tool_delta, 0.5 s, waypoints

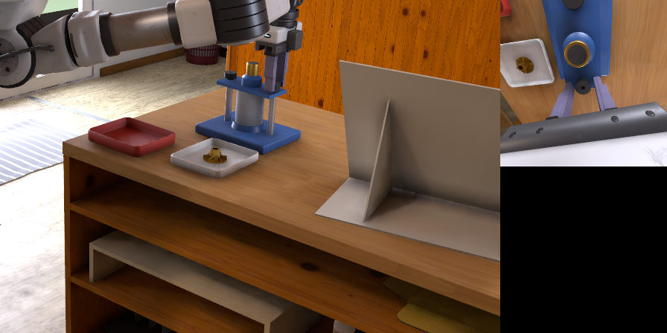R 84 475 1629, -1 100 0, 48 1 87, 35. Base. Camera 608, 3 38 93, 100 -7 0

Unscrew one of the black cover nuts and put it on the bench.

R500499500500500513477 B500500500
